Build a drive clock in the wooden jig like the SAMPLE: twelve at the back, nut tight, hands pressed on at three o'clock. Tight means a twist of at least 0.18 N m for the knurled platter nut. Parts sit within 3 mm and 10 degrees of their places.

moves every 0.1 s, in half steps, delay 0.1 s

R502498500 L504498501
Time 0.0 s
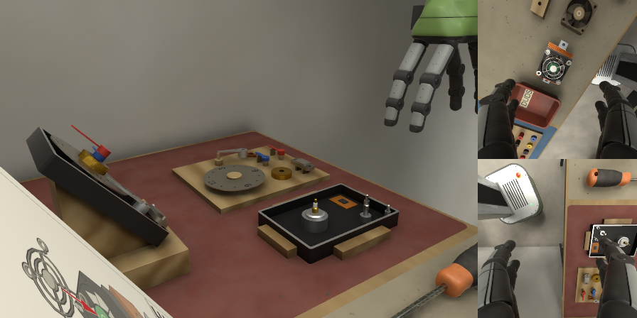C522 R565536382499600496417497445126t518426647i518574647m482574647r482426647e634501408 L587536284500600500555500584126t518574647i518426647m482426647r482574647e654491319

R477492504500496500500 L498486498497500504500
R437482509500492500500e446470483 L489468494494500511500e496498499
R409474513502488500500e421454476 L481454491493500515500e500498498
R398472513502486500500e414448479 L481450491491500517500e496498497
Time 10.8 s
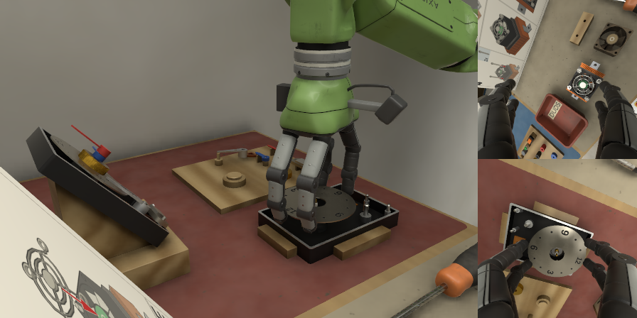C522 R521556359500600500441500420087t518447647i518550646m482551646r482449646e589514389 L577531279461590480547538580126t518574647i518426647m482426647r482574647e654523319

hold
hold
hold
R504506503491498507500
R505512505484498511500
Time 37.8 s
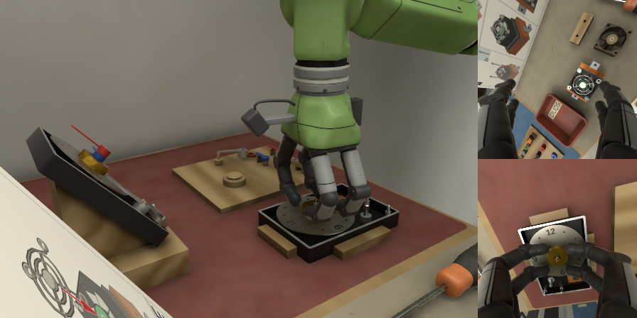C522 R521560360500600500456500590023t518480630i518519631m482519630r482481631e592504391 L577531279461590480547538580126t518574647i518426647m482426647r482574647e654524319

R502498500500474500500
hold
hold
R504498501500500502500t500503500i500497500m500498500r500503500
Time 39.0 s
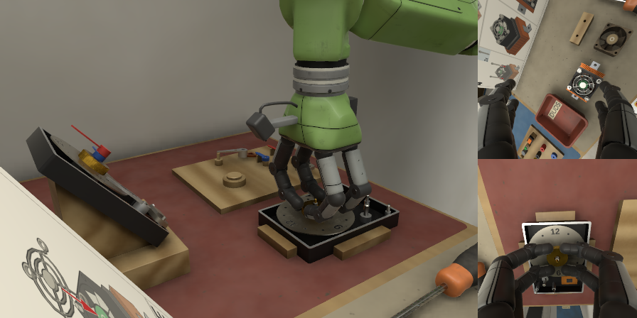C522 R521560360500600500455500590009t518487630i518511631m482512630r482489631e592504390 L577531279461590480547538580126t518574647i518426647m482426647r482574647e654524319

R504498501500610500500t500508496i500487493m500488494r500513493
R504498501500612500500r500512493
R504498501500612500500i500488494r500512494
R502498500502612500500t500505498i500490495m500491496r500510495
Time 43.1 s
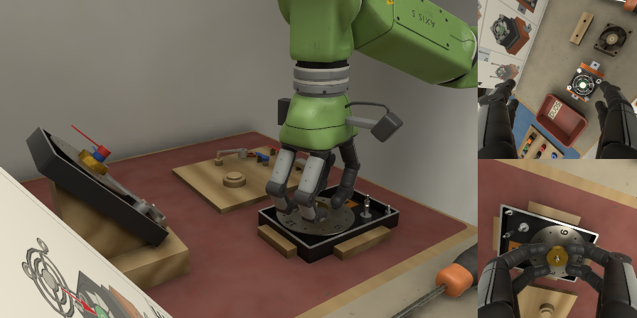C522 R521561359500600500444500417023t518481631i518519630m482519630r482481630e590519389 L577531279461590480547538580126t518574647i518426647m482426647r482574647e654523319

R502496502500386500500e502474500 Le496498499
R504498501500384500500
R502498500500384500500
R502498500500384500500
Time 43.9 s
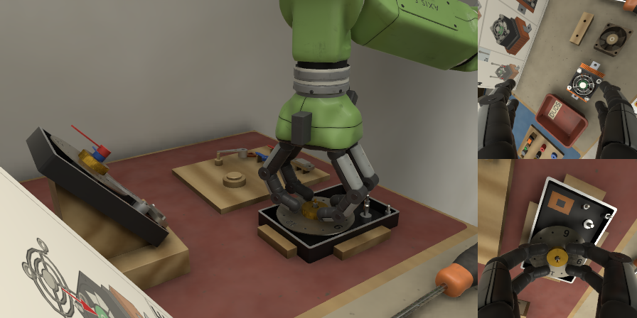C522 R521561360500600500587500451023t518481631i518519630m482519630r482481630e591511390 L577531279461590480547538580126t518574647i518426647m482426647r482574647e654524319

R502498500500386500500
R502498500500384500500
R502496500500384502500
R504496501500384502500
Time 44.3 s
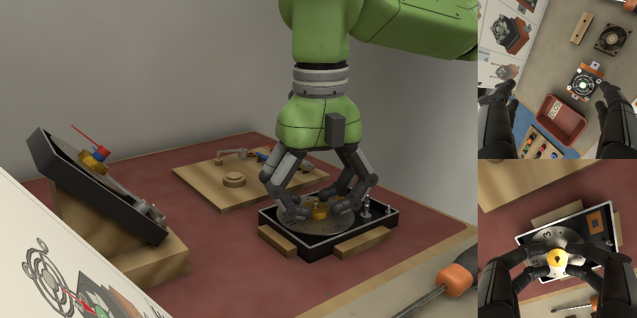C522 R521561360500600500595499531023t518481631i518519630m482519630r482481630e592506390 L577531279461590480547538580126t518574647i518426647m482426647r482574647e654523319

R504498501500384500500e500492500
R504498501500384500500e496500499
R502498500500386500500
R502498500500386500500e498504500 Le500498498
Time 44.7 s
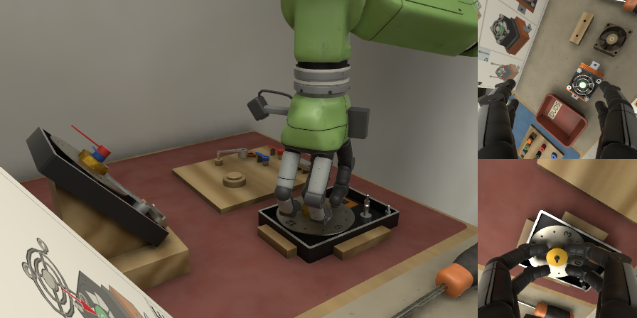C522 R521561360500600500541500591023t518481631i518519630m482519630r482481630e592504390 L577531279461590480547538580126t518574647i518426647m482426647r482574647e654524319

R502498500500384500500
R504498501498384500500e498502500
R504496501498392500500
R502498500500430500500
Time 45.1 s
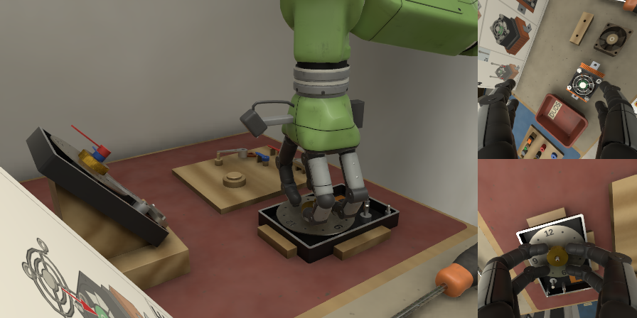C522 R521561359500600500461500592023t518481631i518519630m482519630r482481630e592504390 L577531279461590480547538580126t518574647i518426647m482426647r482574647e654524319

R502498500
R502498500500496500500
hold
hold
R504498503500500502500t500503500i500498500m500497500r500502500
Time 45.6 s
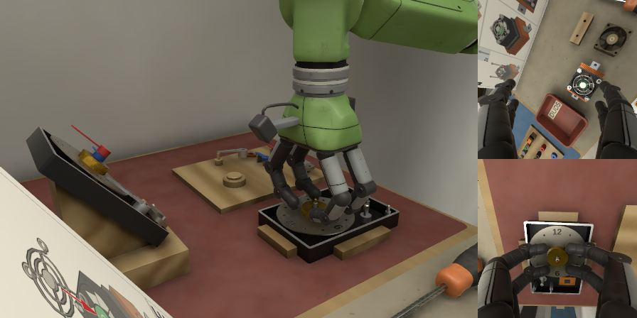C522 R521561359500600500443500582023t518481631i518519630m482519630r482481630e592503390 L577531279461590480547538580126t518574647i518426647m482426647r482574647e654524319

R504498501500498502500t500505500i500495500m500495500r500504500
R504498501500498500500r500504500
Rt500504500i500495500m500495500r500504500
Rt500503500i500495500m500496500r500504500
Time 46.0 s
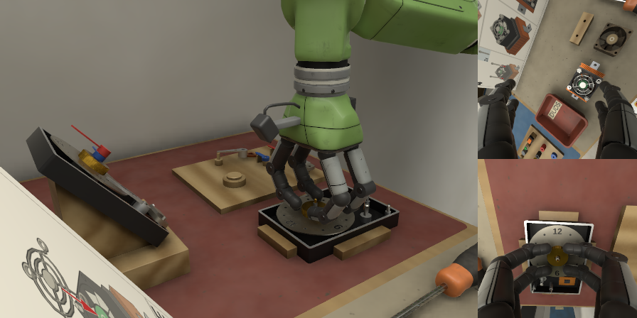C522 R521561360500600500442500581014t518485631i518515630m482515630r482484630e592503391 L577531279461590480547538580126t518574647i518426647m482426647r482574647e654524319

R502498500500508500500t500503500r500504500
R502498500500544500500t500499500i500499500r500501500
R504498501500584500500t500502498i500495498m500494498r500505498
R504498501500606500500t500506496i500491495m500490495r500509495
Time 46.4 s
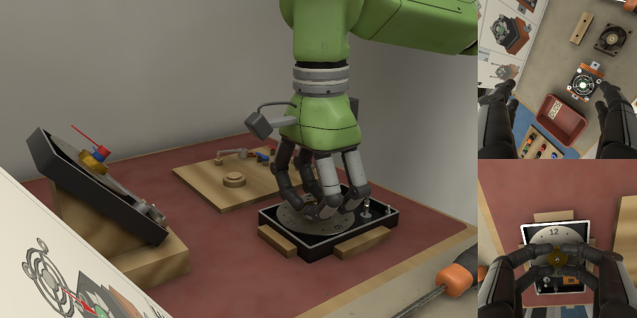C522 R521561359500600500459500591008t518487631i518511630m482512630r482488630e592504390 L577531279461590480547538580126t518574647i518426647m482426647r482574647e654524319

R504498501500610500500t500508495i500488493m500487493r500512493
R502498500500610500500t500505497i500491495m500490494r500510495
R502498500502610500500m500491495
R502498500502612500500t500505498i500492496r500508496
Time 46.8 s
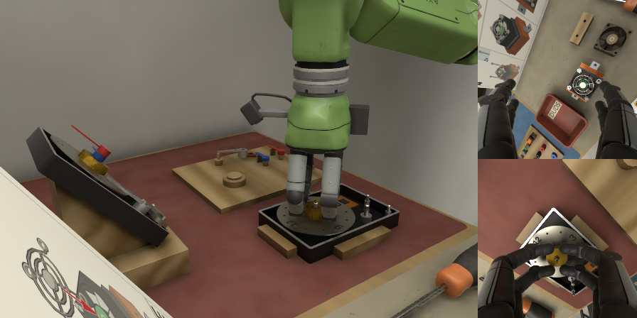C522 R521561360501600500536500593006t519489630i518510630m482510630r482488630e592508390 L577531279461590480547538580126t518574647i518426647m482426647r482574647e654524319

R502498500500610500500t500504498i500493496m500492496
R504498501500610500500i500493497m500493496r500507497
R502498500500610500500t500503498i500494497m500494496r500506497
R502498500500612500500t500502499i500495498m500495497r500505498
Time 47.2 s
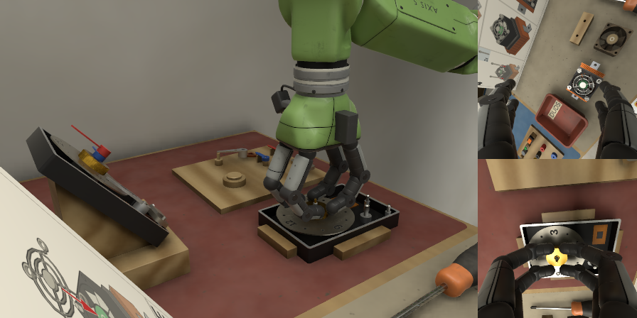C522 R521561360500600500592500540006t519489630i518510630m482510631r482488630e591512390 L577531279461590480547538580126t518574647i518426647m482426647r482574647e654524319

R502498500500612500500i500496498r500504498
R502498500502610500500m500496497
R502498502502610500500t500501499m500496498
R502498502500610500500i500497498m500497498r500503498
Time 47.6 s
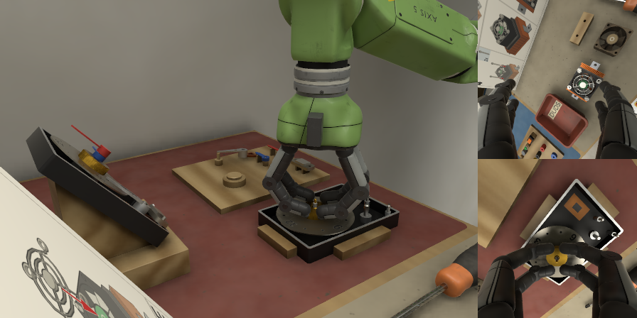C522 R521561359500600500593500462006t519489630i518510630m482510631r482488630e590516390 L577531279461590480547538580126t518574647i518426647m482426647r482574647e654524319

R504498503500610500500t500501500r500503499
R504498503500612500500
R504498503500612500500
R504498503500610500500e494506499
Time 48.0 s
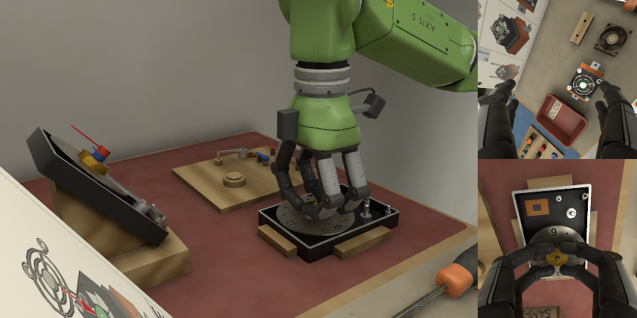C522 R521561359500600500538500407006t519489630i518511630m482511631r482489630e589520389 L577531279461590480547538580126t518574647i518426647m482426647r482574647e654524319

R504498503500610500500r500502499e496498499
R504500503500610500500e496500499
R504498503500610500500i500497499e496502499
R504498503500612500500t500499500m500497499e498500500
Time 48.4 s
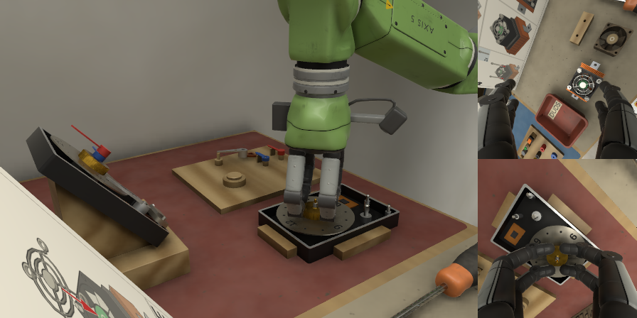C522 R521561359500600500461500408006t519489630i518511630m482511631r482489630e589521389 L577531279461590480547538580126t518574647i518426647m482426647r482574647e654524319

R504500501500612500500i500498499e498500500
R504500501500610500500r500501500e498500500
R504500503500606500500t500500501i500501500m500501500r500500501e498502500
R504498503500588500500e498500500
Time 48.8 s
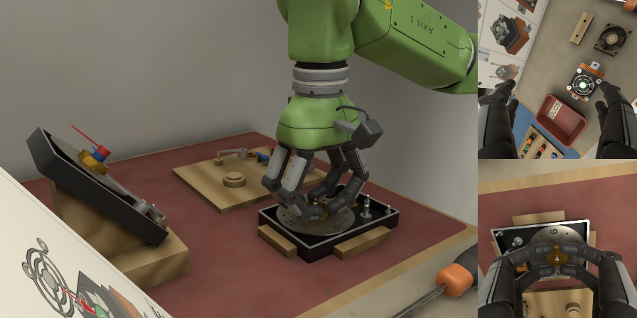C522 R521561359500600500407500463006t519488630i518511630m482511631r482489630e589521389 L577531279461590480547538580126t518574647i518426647m482426647r482574647e654524319

R504498501500568502500
R504500501500556502500
R504500501500550500500m500499500
R504500503500532500500
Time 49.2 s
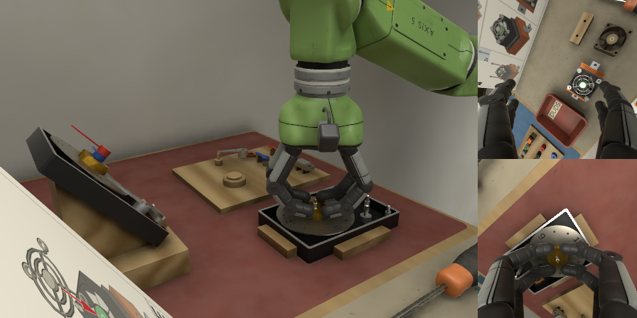C522 R521561359500600500400500510007t519489631i518511630m482512631r482490630e589522389 L577531279461590480547538580126t518574647i518426647m482426647r482574647e654524319

R504498503500514500500i500500501
hold
Rm500499499
R504500501t500498500i500503501m500502499r500495501
Rt500492500i500510501m500508499r500489501
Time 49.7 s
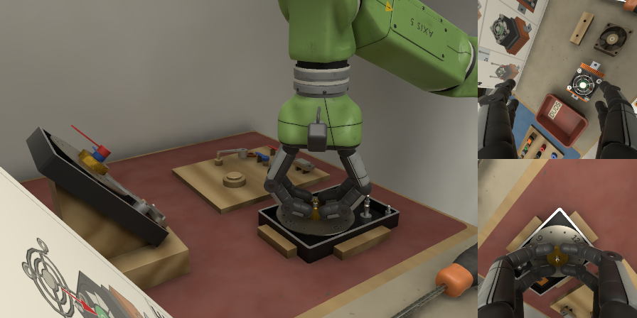C522 R521561359500600500402500518006t519489631i518511631m482512631r482490631e588523389 L577531279461590480547538580126t518574647i518426647m482426647r482574647e654524319

R504500501500502500500i500511500m500509499r500487500
Ri500513501m500506500r500486501
Ri500514502r500484502
R504494501i500504501r500495501
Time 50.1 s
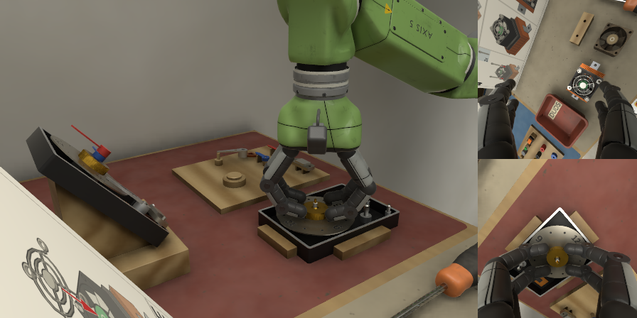C522 R521561360500600500402500518023t519481631i518520630m482519630r482480630e588523389 L577531279461590480547538580126t518574647i518426647m482426647r482574647e654524319

Ri500498500r500502500
Ri500496500r500505500
hold
hold
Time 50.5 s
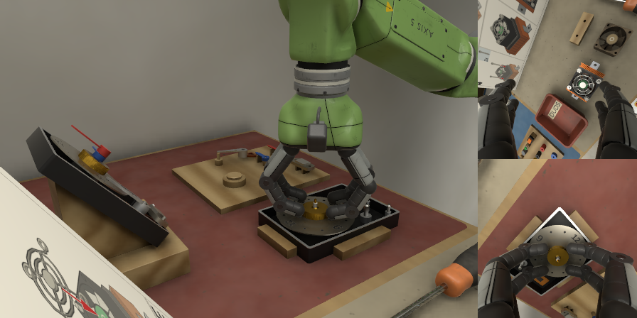C522 R521561360500600500402500519024t519480631i518520630m482519630r482479630e588523389 L577531279461590480547538580126t518574647i518426647m482426647r482574647e654524319

hold
R502488500t500495499i500505500m500506500r500495500
R502478500
R504470501t500495500i500505500r500495500
R504468503500494500500
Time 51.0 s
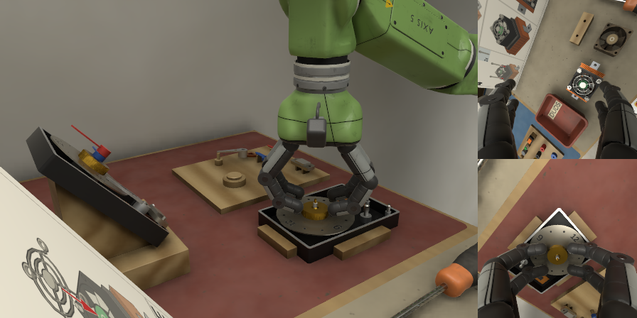C522 R521559359500600500402500519030t519477630i518523630m482523630r482477630e588522389 L577531279461590480547538580126t518574647i518426647m482426647r482574647e654524319

R502476500500460500500e502466500 Le498500500
R502490500500424500500e502468502
R504498501500404500500e506476503 Le500498500
R502498500500402500500
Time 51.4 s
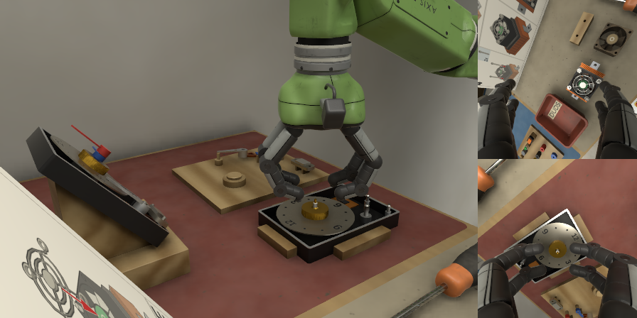C522 R521555360500600500400500492035t519474631i518525631m482525630r482475631e589516389 L577531279461590480547538580126t518574647i518426647m482426647r482574647e654524319

R502498500500402500500
R502496500500402500500
R504498501500402500500
R501494504500406502500
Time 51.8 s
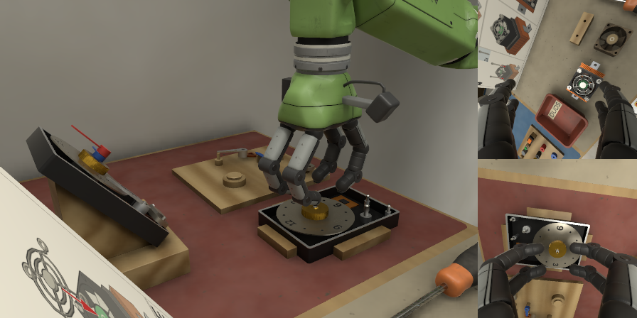C522 R521555360500600500430500429035t519474631i518525631m482525630r482475631e590512389 L577531279461590480547538580126t518574647i518426647m482426647r482574647e654524319

R495478519501434506500
R487462540502462511500
R478468559503476517500e510492522
R471486572503476521500e516508527
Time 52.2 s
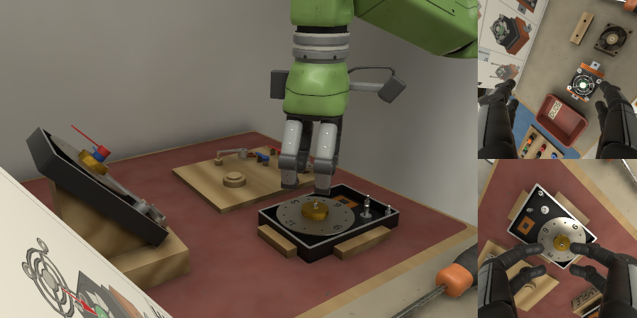C522 R519551363496600500472499404035t519474631i518525631m482525630r482475631e591509391 L577531279461590480547538580126t518574647i518426647m482426647r482574647e654524319

R468498580504472523500e521516530
R468498580504472523500e521524530
R468498580504472523500e517528529 Le496500497
R468498580504472525500
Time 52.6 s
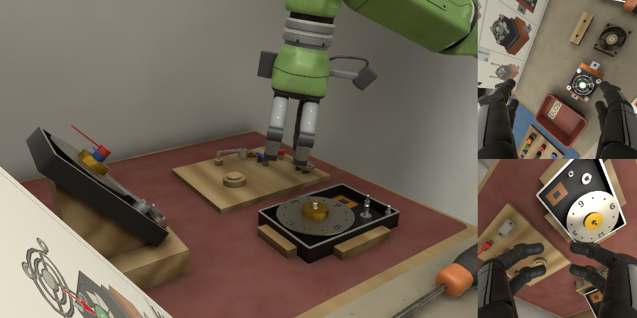C522 R512550379481598500491498400035t519474631i518525631m482525630r482475631e595512398 L577531279461590480547538580126t518574647i518426647m482426647r482574647e654524319

R468498580500472524500
R470500580498472524500
R470500582496472524500
R468500582496472524500
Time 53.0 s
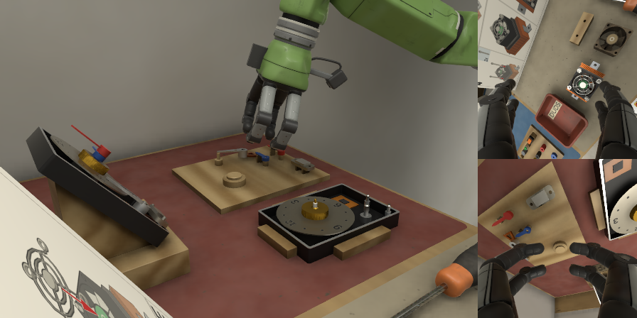C522 R504550395466594494512499401035t519474631i518525631m482525630r482475631e599517404 L577531279461590480547538580126t518574647i518426647m482426647r482574647e654524319

R468502578496474524500
R472506570496474524500
R481520552497482518500
R491530531
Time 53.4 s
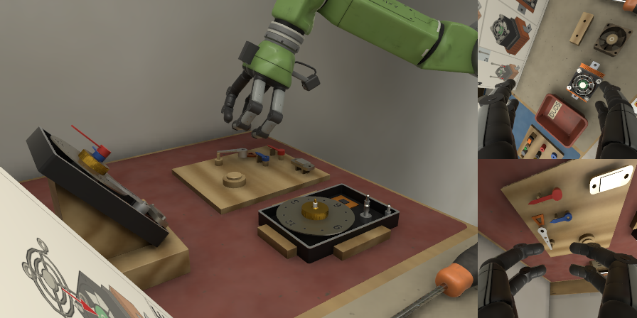C522 R497550411453587483532499405035t519474631i518525631m482525630r482475631e599521411 L577531279461590480547538580126t518574647i518426647m482426647r482574647e654524319

R498526512502498502500e499522504 Le498496500
R502514502e500518502
R502506498500500502500e502510500
Re502504500
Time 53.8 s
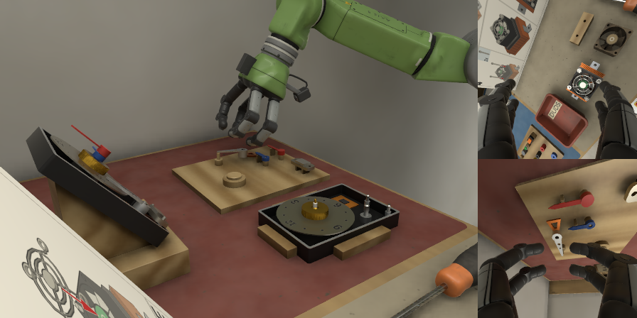C522 R495555415451585481536500407035t519474631i518525631m482525630r482475631e599524412 L577531279461590480547538580126t518574647i518426647m482426647r482574647e654524319

hold
hold
hold
R504508501t500507500i500495500m500495500r500505500
R506516501e500518500 Le498498500
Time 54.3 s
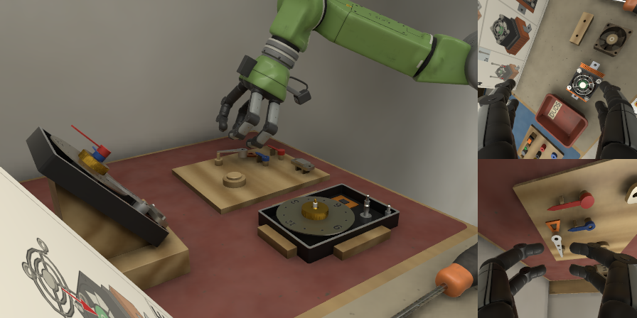C522 R495556415450585481535500406035t519474631i518525631m482525630r482475631e599525412 L577531279461590480547538580126t518574647i518426647m482426647r482574647e654524319

R506516503i500495500r500505500e500520500
R502512502i500495500m500495500r500505500e496516499 Le498498500
R502508500t500501500i500495500m500496500r500505500e498508500
Rt500501500i500495500m500495500r500505500e500504500
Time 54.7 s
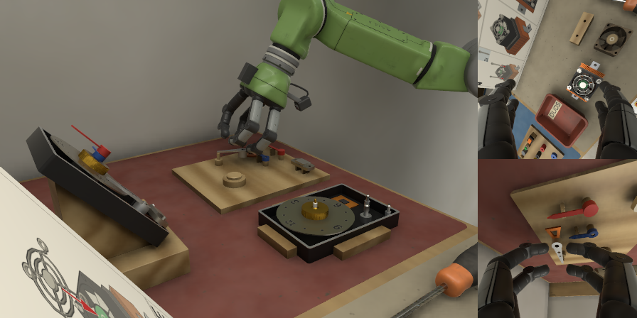C522 R495559415450585481535500406022t519481631i518520631m482520630r482480630e599528412 L577531279461590480547538580126t518574647i518426647m482426647r482574647e654524319

Rt500503500i500495500m500495500r500505500
R502498500t500504500i500495500m500496500r500505500
Ri500495500m500495500r500505500
Rt500504499i500496500m500495500r500504500
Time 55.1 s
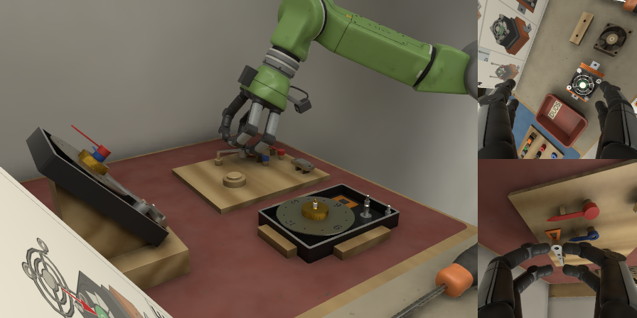C522 R495560415450585481535500406014t519484631i518514631m482514630r482486631e599528412 L577531279461590480547538580126t518574647i518426647m482426647r482574647e654524319

Rt500504499i500499500
Rt500501498i500497498m500499499r500502498
Rt500503497i500493496m500497497r500505497
Rm500496497r500505497
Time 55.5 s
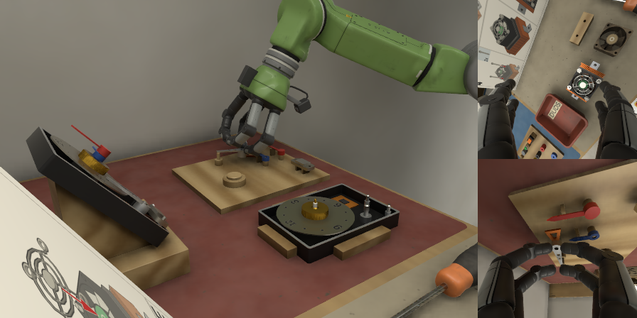C522 R495560415450585481535500406010t519486631i518512631m482510630r482490630e599528412 L577531279461590480547538580126t518574647i518426647m482426647r482574647e654524319

R504494501t500506498i500491496m500494498r500506498
R504488501t500507497i500490495m500495498r500505498
R502482500t500508497i500489495m500495498r500505498
R502478500t500506497i500492496m500498499r500502499
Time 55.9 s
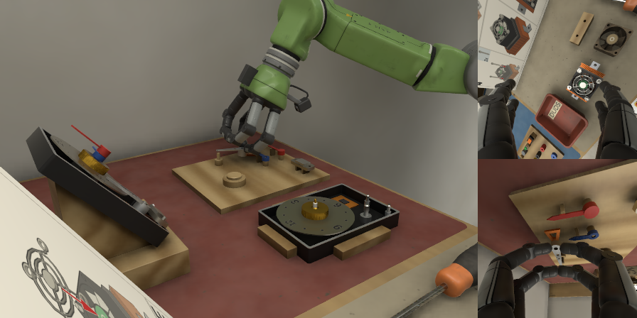C522 R496559415450585481535500406010t519486631i518511631m482507628r482494628e599528412 L577531279461590480547538580126t518574647i518426647m482426647r482574647e654524319

R502474500t499505498i500493497m500499500r500501500
R502474500
R502482500t500504498r500501500
R502490500m500499500
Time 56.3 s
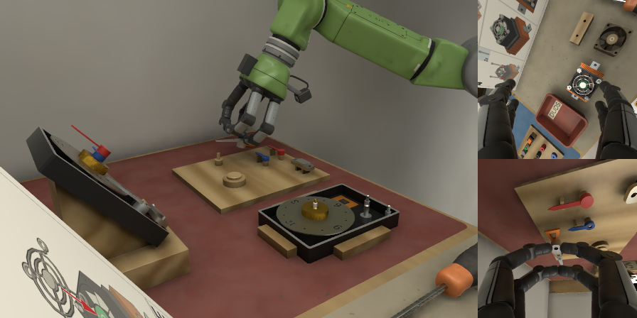C522 R495555415450585481535500406010t518486632i518512631m482507629r482494629e598527412 L577531279461590480547538580126t518574647i518426647m482426647r482574647e654524319

hold
Ri500494497m500500499r500501500
Rt500503498m500500499r500500499
hold
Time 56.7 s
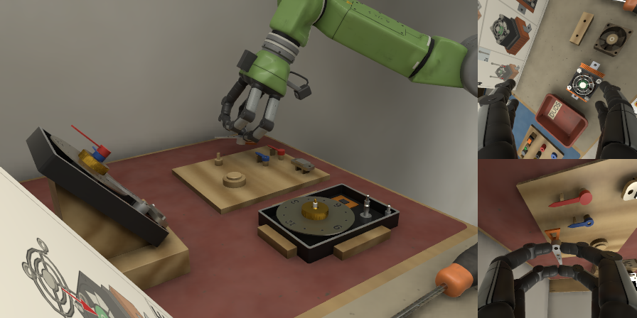C522 R495554415450585481535500406010t519486632i518511631m482508629r482494629e598526412 L577531279461590480547538580126t518574647i518426647m482426647r482574647e654524319

R507494495m500500501
R523480474501500496500m500499500r500501500
R540466446503500494500t500504498
R553472426503500494500t500505497i500493496m500498499r500502500
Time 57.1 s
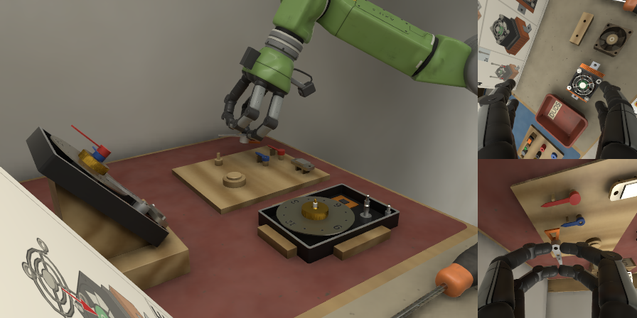C522 R498551412452586481535500406010t519486632i518511631m482508629r482494629e599526412 L577531279461590479547538580126t518574647i518426647m482426647r482574647e654524319

R561488415503500492500i500492496m500497499r500503499
R564498412504498490500i500492495m500497498r500503498
R564498412503498492500t500506496i500491495m500496498r500503498
R564500414501498492500
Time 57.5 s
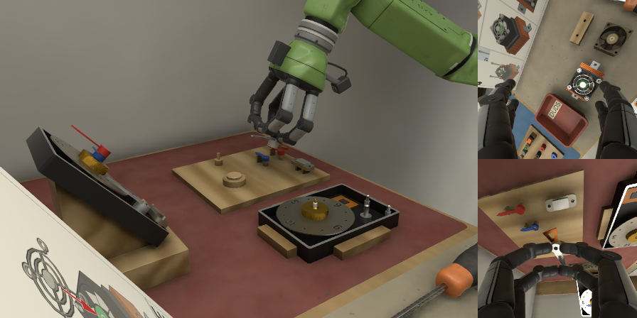C522 R510549394456588484536501407009t519486631i518511631m482507629r482494629e606527406 L577531279461590480547538580126t518574647i518426647m482426647r482574647e654524319

R564498414502498490500m500496498r500504498
R564498412504498490500r500503498
R564498412503498492500m500497498
R564500414501498492500t499505497i500492496m500498499r500502499
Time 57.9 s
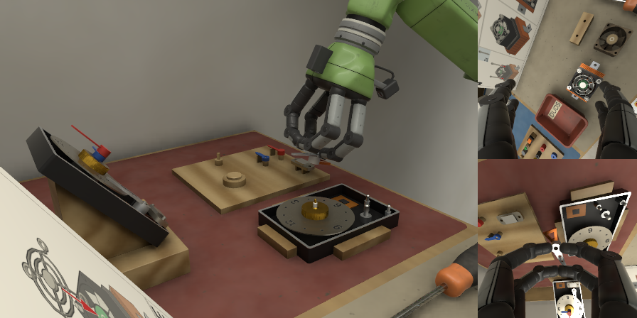C522 R523549376461591486536501407009t519486631i518511631m482507629r482495628e613527403 L577531279461590479547538580126t518574647i518426647m482426647r482574647e653524319

R561504417502498490500i500492495
R545520439i500491495m500497499r500503499
R527532464
R513528486i500492496m500498499r500502499
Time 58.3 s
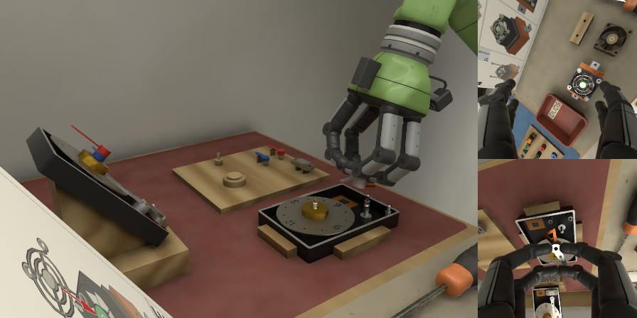C522 R533552362465593487537501407009t518486631i518511631m482507629r482494629e617527401 L577531279461590480547538580126t518574647i518426647m482426647r482574647e653524319

R505514497t500504498i500494497m500500499r500500499
Rt500503498i500495497m500501500r500499500
R502500500
R504500501
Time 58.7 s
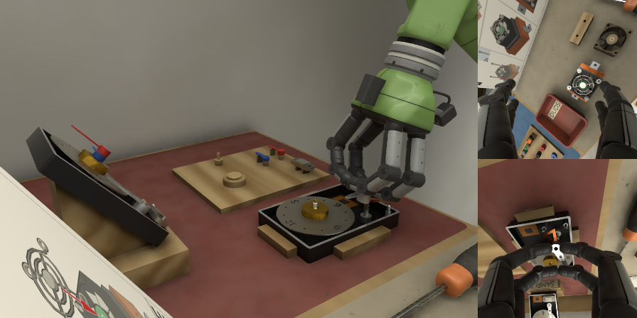C522 R534555360465593487537501407009t518486631i518511631m482508629r482494629e618529401 L577531279461590480547538580126t518574647i518426647m482426647r482574647e654524319

Rm500499500r500501500
Ri500494497
Rt500504498
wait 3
R502500500504510489500
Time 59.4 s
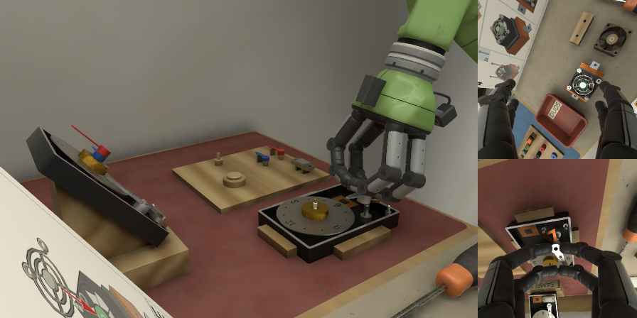C522 R534555360465593486537500407009t518486631i518511631m482508629r482494629e618529401 L577531279461590480547538580126t518574647i518426647m482426647r482574647e654524319

R500502502506520479500
R500500500506526475500
R502502502508526475500i499493496m500498499r500502499
R502500502508526475500i499495497m500499500r500501500
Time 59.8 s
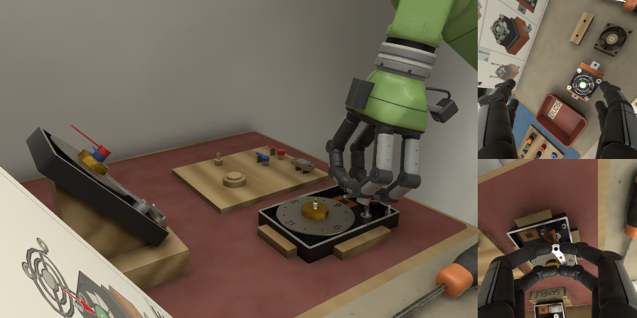C522 R534556361475597493526500404009t518486632i518511631m482508629r482494629e612526398 L577531279461590480547538580126t518574647i518426647m482426647r482574647e654524319

R502500502506526477500i499494497
R502498502502516486500i499493496m500499499r500501499
R502498500501506494500t501503500i500501500m500502501r500497501
R504498501
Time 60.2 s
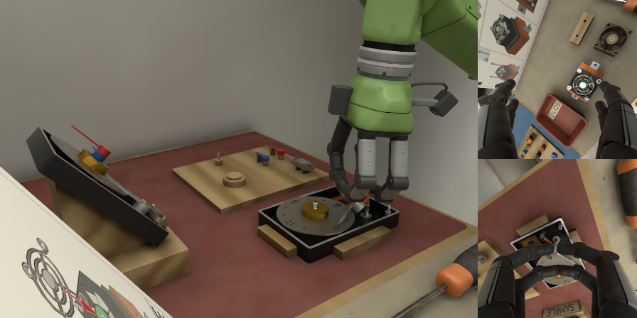C522 R534557361490599500510501401001t518489630i518506629m482508629r482494629e605521394 L577531279461590480547538580126t518574647i518426647m482426647r482574647e654524319

hold
Ri500502501
Rr500499501
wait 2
R504492501499490508500t500494500i500506500m500506500r500494500
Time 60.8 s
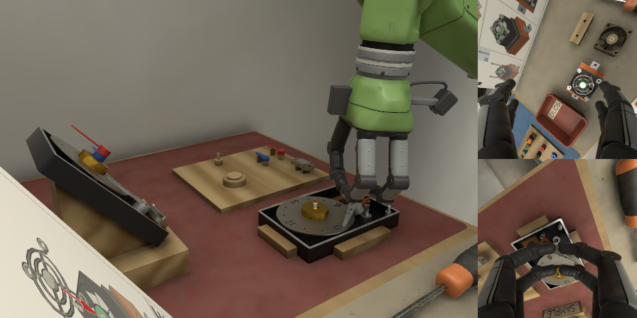C522 R534557361491600500510501401003t519491631i518509630m482510630r482491631e605520394 L577531279461590480547538580126t518574647i518426647m482426647r482574647e654524319

R504484501496482513500t500488500i500511500m500511500r500489500
R506482501495478515500t500484500i500516500m500516500r500484500
R504482503495478515500t500485500i500516500m500516500r500484500
R504484503496480513500
